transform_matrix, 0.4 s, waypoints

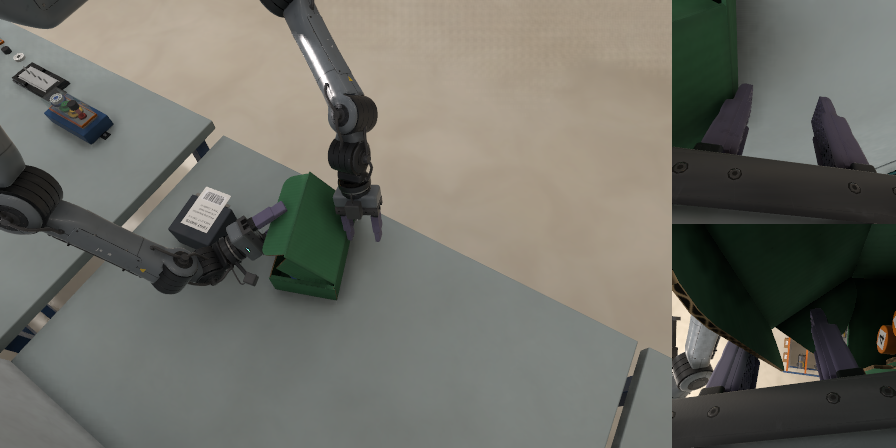R 411 -83 145, 55 81 20, 25 7 -97, 48. L 571 -18 77, 28 -28 -92, 94 27 20, 55. Base. Camera 772 -412 932, -28 40 -87, 89 46 -7
right matrix: 0.798 0.248 0.550 0.411 -0.581 0.071 0.811 -0.083 0.162 -0.966 0.200 0.145; gripper: 0.048
left matrix: -0.192 0.941 0.278 0.571 0.922 0.271 -0.278 -0.018 -0.337 0.203 -0.919 0.077; gripper: 0.055
base: 0.000 0.000 0.000

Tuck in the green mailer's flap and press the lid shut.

right matrix: 0.725 -0.009 0.689 0.409 -0.689 -0.006 0.725 -0.081 -0.003 -1.000 -0.011 0.137; gripper: 0.046
left matrix: -0.195 0.939 0.282 0.569 0.921 0.274 -0.277 -0.018 -0.338 0.206 -0.918 0.074; gripper: 0.056
